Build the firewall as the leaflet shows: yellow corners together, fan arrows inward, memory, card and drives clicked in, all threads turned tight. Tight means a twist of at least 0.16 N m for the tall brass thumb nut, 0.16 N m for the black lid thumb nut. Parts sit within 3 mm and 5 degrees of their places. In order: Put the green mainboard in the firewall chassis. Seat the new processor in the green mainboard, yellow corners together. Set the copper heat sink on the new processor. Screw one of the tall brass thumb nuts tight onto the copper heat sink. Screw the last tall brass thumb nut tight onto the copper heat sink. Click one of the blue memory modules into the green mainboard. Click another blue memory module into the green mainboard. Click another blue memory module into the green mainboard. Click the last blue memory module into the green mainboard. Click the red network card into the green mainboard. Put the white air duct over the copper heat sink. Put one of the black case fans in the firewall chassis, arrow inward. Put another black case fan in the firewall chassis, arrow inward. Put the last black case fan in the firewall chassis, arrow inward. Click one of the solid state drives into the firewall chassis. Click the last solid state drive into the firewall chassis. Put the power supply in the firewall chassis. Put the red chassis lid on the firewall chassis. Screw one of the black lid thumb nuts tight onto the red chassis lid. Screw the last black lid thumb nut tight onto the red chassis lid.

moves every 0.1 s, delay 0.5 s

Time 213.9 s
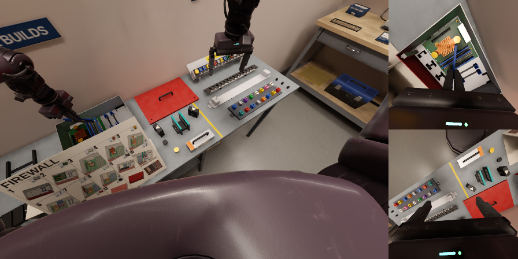C561 R531585357500600500401500483110e578502298 L365630333500600500501500600003e382536263

L503498504500526500500e505505509
L503498505500533500500e506504510
L503500504500536500500e507502511
L502500505501536501500e507502511
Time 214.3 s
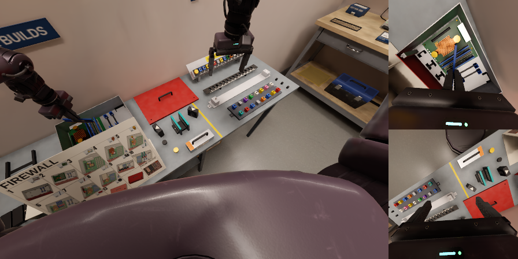C561 R531585357500600500401500483110e579502299 L365630333500600500506500600003e382536264

L502506504501531500500e506506510
L502513502500524500500e506512511
L502525500500515500500e506519511
L502534500500507500500e505526511
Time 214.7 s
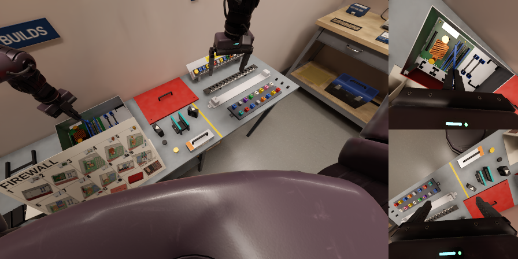C561 R531585357500600500401500483110e578502298 L365630335500600500550500587003e383537266

L501535499e507525511
L501530499
L501521499
L502512498
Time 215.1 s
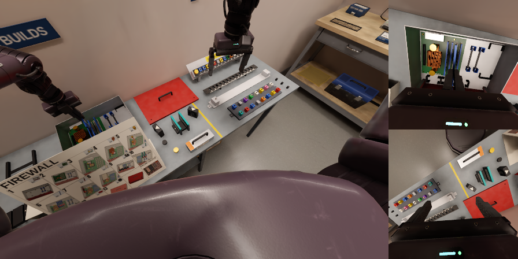C561 R531585357500600500401500483110e578502299 L366637337501600500578500563003e385541269

L502504498
hold
hold
hold
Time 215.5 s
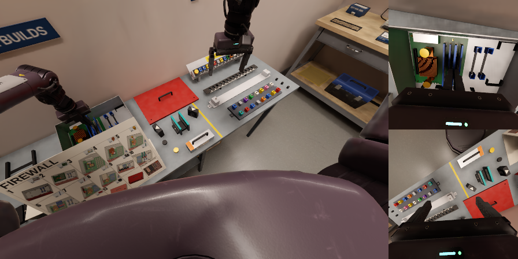C561 R531585357500600500401500483110e579502298 L366651337501600500579500561003e387549272

hold
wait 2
L502498499
hold
hold
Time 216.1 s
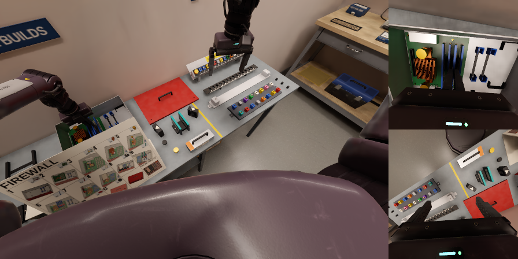C561 R531585357500600500401500483110e578502298 L366652337500600500579500561003e387550272

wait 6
L502501498
L503503498
L503505499
L502505499
L501506499
L501506499
hold
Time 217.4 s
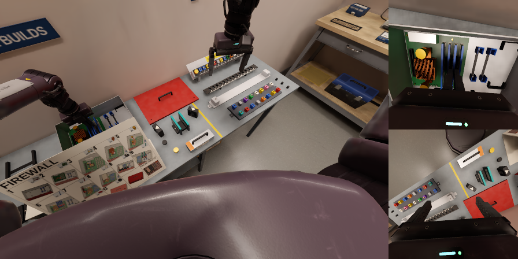C561 R531585357500600500401500483110e578502298 L366653337500600500579500561003e387551272

hold
hold
L501506498
L500511497
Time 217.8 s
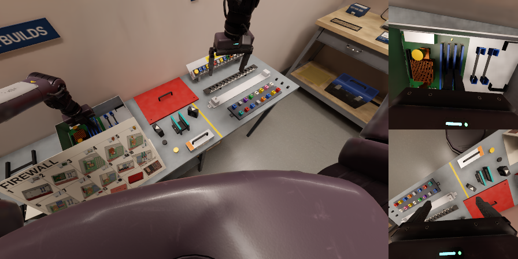C561 R531585357500600500401500483110e578502298 L366656337500600500579500561003e388553273

L500517496
L500521495
L499522495499500500500
L499521495
L500513496
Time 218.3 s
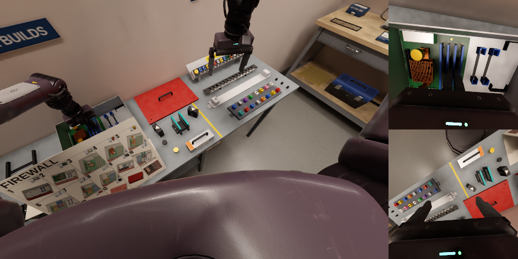C561 R531585357500600500401500483110e578502299 L366656338500600500579500561003e388553274

L500506497
L500500498
L500496499
hold
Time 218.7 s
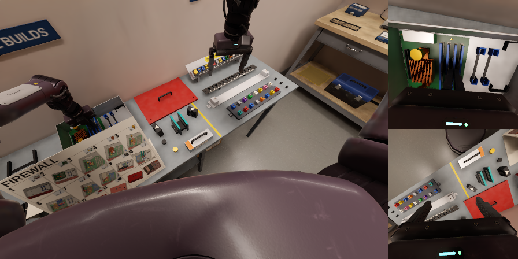C561 R530586358500600500401500483110e576503301 L364657339500600501579499562003e387554275

hold
hold
hold
L501495499500500500509
